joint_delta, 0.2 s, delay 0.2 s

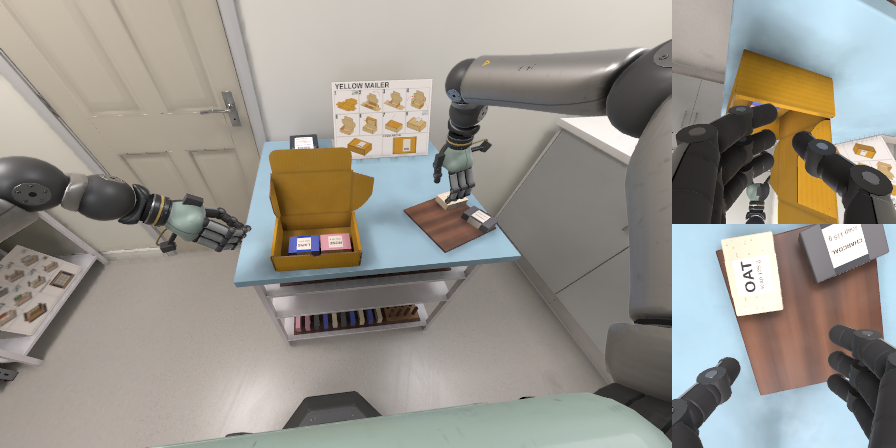R joints 120 29 -140 66 -73 28 -70, 651 -398 116, 3 -16 -99, -98 -19 0, 73, tips 0 -46 145, 23 44 147, 0 44 147, -23 44 147. L joints 71 71 -63 118 -58 17 -20, 519 190 137, 24 -68 -70, 94 33 0, 13, tips 0 16 145, 23 -15 147, 0 -14 147, -23 -15 147. Torso joints 683. Base. Head -6 47. Camera 134 -7 549, 68 -7 -73, -10 -99 0

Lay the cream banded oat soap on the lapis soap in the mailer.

R403440450233491573312501i500500500m500500500r500500500 L500501500500500500500501t500500500i500500500m500500500r500500500 B500500500
